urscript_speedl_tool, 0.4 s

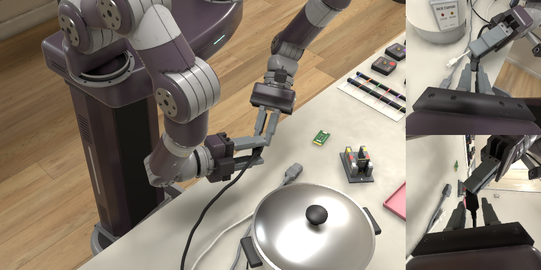R 120 854 802, 92 15 37, 6 -97 24, 38. L 134 862 844, -28 60 -75, -93 2 36, 15. Base. Camera 976, 0 71 71, 100 0 0

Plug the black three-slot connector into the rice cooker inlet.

speedl(in_tool([0.001, -0.002, 0.000, 0.00, 0.00, 0.00]), a=5) # right
rq_move(255) # right
speedl(in_tool([0.000, 0.000, 0.000, 0.00, 0.00, 0.00]), a=5) # left
rq_move(254) # left
set_base([0.000, 0.000, 0.000])
